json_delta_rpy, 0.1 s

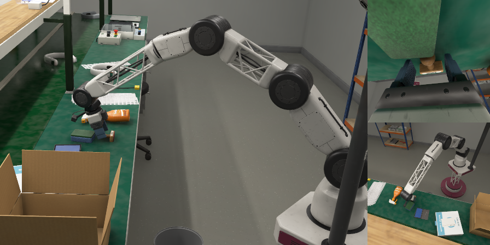R 994 316 34, -24 -24 -94, 71 -71 0, 66. Camera -471 1486 890, 60 -70 -39, -74 -67 6

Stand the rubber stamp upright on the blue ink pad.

{"arm": {"position": {"x": -0.1, "y": -0.8, "z": -2.5}}}
